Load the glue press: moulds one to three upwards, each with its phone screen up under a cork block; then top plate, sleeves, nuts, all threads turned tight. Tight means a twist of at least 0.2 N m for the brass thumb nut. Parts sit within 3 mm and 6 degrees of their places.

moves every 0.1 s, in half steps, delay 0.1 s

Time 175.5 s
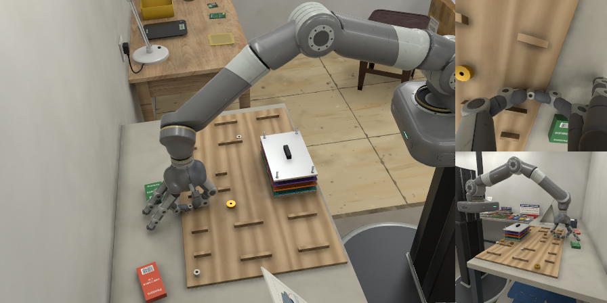C540 R456739472498600500406498466011t500481657i530617663m500515659r470617663e539618492

R500498500t500503499i500492505r500492505
R500490500i500492505m500495498r500492505
R500478500i500493504r500492505
R500460500i500492504r500492505
R502444501
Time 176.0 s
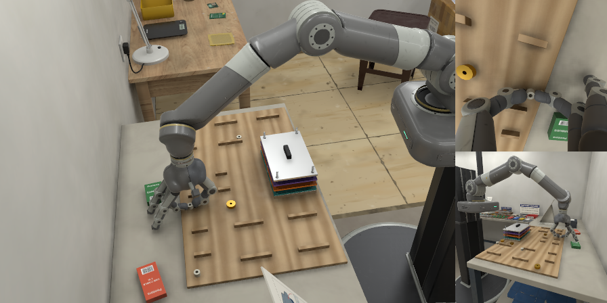C540 R456737472498600500406498466011t500481657i530605671m500515659r470605671e539617492

R513430503i500494503r500497501
R528422505i500494503
R549420506r500499500
R568426510500500498500r500497501
R585438511r500496502
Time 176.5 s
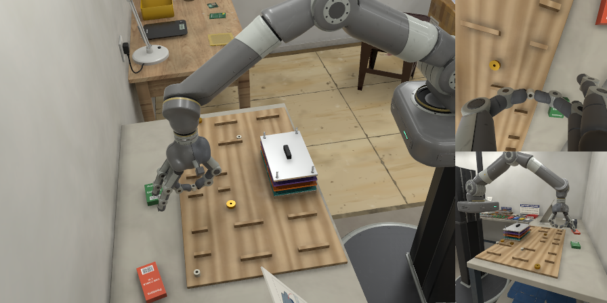C540 R462718473498600499406498466011t500481657i530596676m500515659r470599674e548601494

R597452515
R605464515
R607474514
R609484516501500496500
R607494514
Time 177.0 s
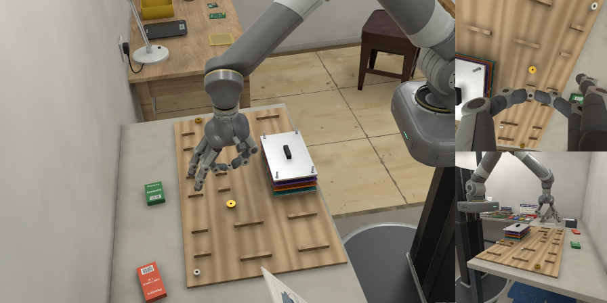C540 R488705477498600499406497466011t500481657i530595676m500515659r470595676e568579498

R598504512
R585512511
R566518510
R547520507501500498500
R528522503
